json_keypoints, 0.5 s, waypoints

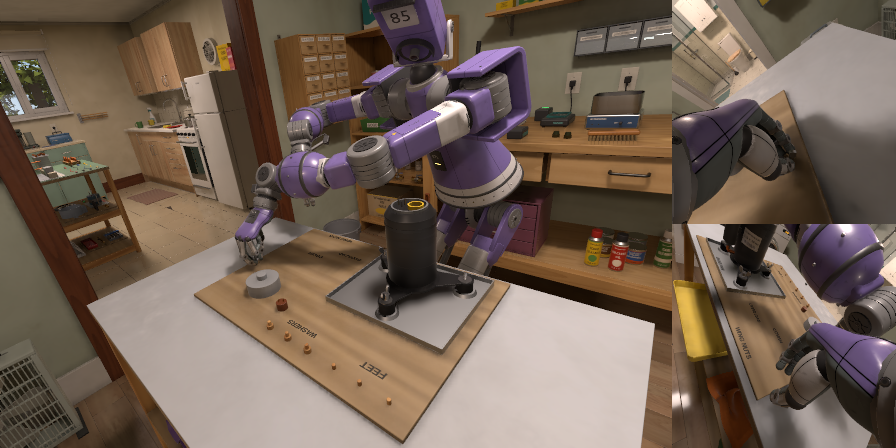R 410 -161 111, 0 0 -100, 50 87 0, 29, tips 15 25 125, 24 69 126, 7 69 126, -10 40 66. L 634 -59 29, 0 0 -100, -90 -44 0, 7, tips 14 -35 124, 24 -55 125, 7 -58 125, -10 -41 57. Base. Camera 760 783 454, -38 -84 -40, -88 46 -13
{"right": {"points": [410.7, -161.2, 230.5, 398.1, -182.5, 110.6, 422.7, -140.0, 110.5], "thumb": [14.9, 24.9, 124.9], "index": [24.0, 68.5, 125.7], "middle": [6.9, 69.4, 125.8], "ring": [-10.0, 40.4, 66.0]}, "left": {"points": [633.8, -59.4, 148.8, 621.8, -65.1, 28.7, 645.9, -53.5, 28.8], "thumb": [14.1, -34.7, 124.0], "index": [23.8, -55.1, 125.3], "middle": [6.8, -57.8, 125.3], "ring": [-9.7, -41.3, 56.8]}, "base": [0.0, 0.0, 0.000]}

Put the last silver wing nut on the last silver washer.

{"right": {"points": [410.6, -161.1, 230.7, 398.0, -182.5, 110.7, 422.6, -140.0, 110.7], "thumb": [14.9, 24.5, 124.9], "index": [23.9, 68.1, 125.7], "middle": [6.9, 68.9, 125.7], "ring": [-10.0, 40.6, 65.8]}, "left": {"points": [634.2, -60.0, 236.9, 624.5, -62.1, 116.9, 643.6, -56.1, 116.9], "thumb": [17.1, -48.7, 120.0], "index": [22.1, -48.1, 122.6], "middle": [6.3, -50.7, 122.2], "ring": [-9.7, -41.4, 56.7]}, "base": [-0.2, 0.2, 0.000]}
